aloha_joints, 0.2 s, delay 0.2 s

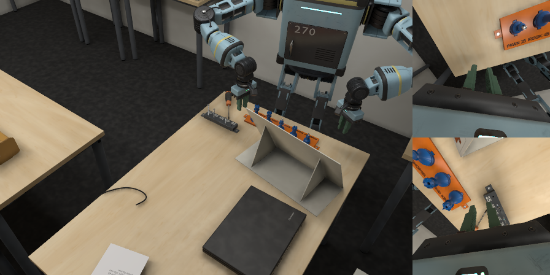R joints 94 48 -100 109 -104 74 3, 429 -228 871, 0 0 -100, 87 -50 0, 24. L joints 94 48 -103 113 -106 74 23, 403 218 865, 0 -1 -100, -71 -71 1, 21. Torso joints 483. Base. Camera 1688 98 1898, -67 -27 -69, -37 93 0
[1.637, 0.842, -1.792, 1.979, -1.851, 1.284, 0.407, 0.19, 1.635, 0.834, -1.752, 1.894, -1.817, 1.297, 0.060, 0.22, 0.483, 0.000, 0.000, 0.000]

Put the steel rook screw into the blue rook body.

[1.640, 0.844, -1.790, 1.981, -1.850, 1.286, 0.407, 0.19, 1.582, 0.934, -1.748, 1.784, -1.820, 1.224, 0.066, 0.22, 0.482, 0.000, 0.000, 0.000]
